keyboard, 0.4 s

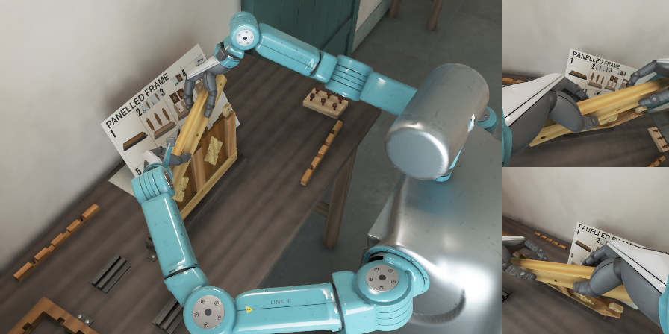R -123 931 988, -5 83 -56, -85 26 46, 25, tips 15 27 125, 21 67 126, 4 67 125. L -169 974 881, 56 48 67, 83 -31 -48, 24, tips 15 -25 124, 21 -64 125, 4 -64 125. Base. Camera 1239, 0 76 65, 100 0 0

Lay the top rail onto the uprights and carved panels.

R> d2 r3 s1 k1 j1 x16 thumb 0 3 -1 index 0 -2 -1 middle 0 -1 -1 L> d1 r4 s1 k1 j1 x15
